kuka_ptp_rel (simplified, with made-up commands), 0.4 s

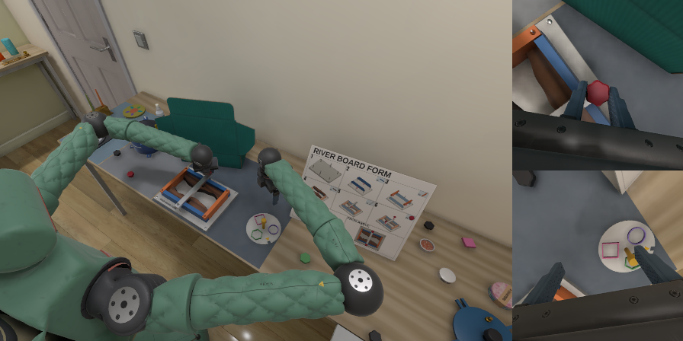R joints 111 70 -110 119 -85 86 -92, 648 -397 153, 0 0 -100, -64 -76 0, 105. L joints 91 20 -96 110 -112 97 -60, 708 -64 94, 34 20 -92, 51 -86 0, 31. Torso joints 654. Base. Camera 22 -593 1039, 61 25 -75, 36 -93 -1

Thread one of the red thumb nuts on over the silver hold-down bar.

R: PTP_REL {A1 0.03, A2 0.02, A3 0.01, A4 0.08, A5 -0.01, A6 0.02, A7 0.06}
L: PTP_REL {A1 0.61, A2 0.17, A3 0.52, A4 0.39, A5 0.74, A6 0.51, A7 -0.02}
L: GRIP(0.0)
